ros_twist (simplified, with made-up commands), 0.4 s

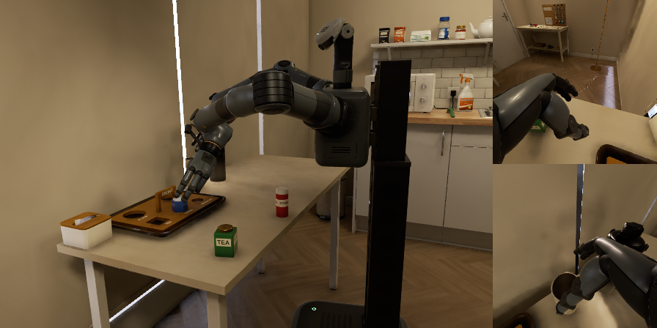R 669 -190 934, 52 24 -82, 41 -91 0, 96, tips 17 -13 122, 29 106 123, 6 107 124, -13 40 66. L 488 390 923, 53 23 -82, 40 -92 0, 66, tips 16 -5 123, 27 -88 125, 6 -88 124, -13 -40 67. Base. Camera 14 1423 1269, 25 -94 -24, -97 -25 -3

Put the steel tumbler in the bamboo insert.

right_twist: {linear: {x: 0.010, y: 0.004, z: -0.023}, angular: {x: 0.00, y: 0.00, z: 0.00}}
right_gripper: {position: 0.091}
right_thumb: {thumb_x: 0.000, thumb_y: 0.020, thumb_z: 0.004}
right_index: {index_x: -0.002, index_y: -0.020, index_z: 0.002}
right_middle: {middle_x: 0.000, middle_y: -0.022, middle_z: 0.000}
right_ring: {ring_x: 0.000, ring_y: 0.000, ring_z: 0.000}
left_twist: {linear: {x: 0.000, y: 0.000, z: 0.000}, angular: {x: 0.00, y: 0.00, z: 0.00}}
left_gripper: {position: 0.066}
left_thumb: {thumb_x: 0.000, thumb_y: 0.000, thumb_z: 0.000}
left_index: {index_x: 0.000, index_y: 0.000, index_z: 0.000}
left_middle: {middle_x: 0.000, middle_y: 0.000, middle_z: 0.000}
left_ring: {ring_x: 0.000, ring_y: 0.000, ring_z: 0.000}
cmd_vel: {linear: {x: 0.000, y: 0.000}, angular: {z: 0.000}}
